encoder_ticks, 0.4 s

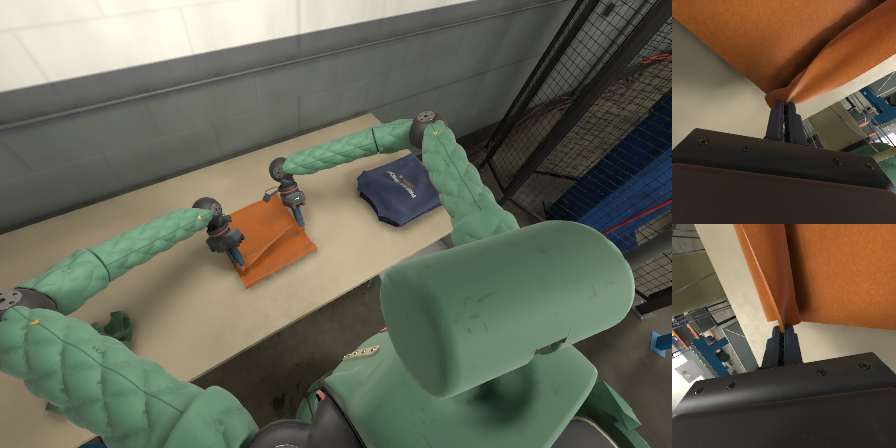R joints 85 34 -111 91 119 -88 -38, 679 -143 872, -64 3 -77, 77 -2 -64, 4. L joints 85 35 -112 96 -62 80 -172, 657 115 861, -59 -10 -80, -54 -69 48, 4. Torso joints 751. Base. Camera 118 198 1828, 42 -39 -82, -58 -81 9
3017,2438,780,3088,3399,1051,1620,4,3018,2444,768,3138,1339,2955,96,4,751,0,0,2048

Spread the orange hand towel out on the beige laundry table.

2976,2387,777,2970,3465,965,1560,6,2873,2430,941,3042,1308,3130,98,0,751,0,0,2048
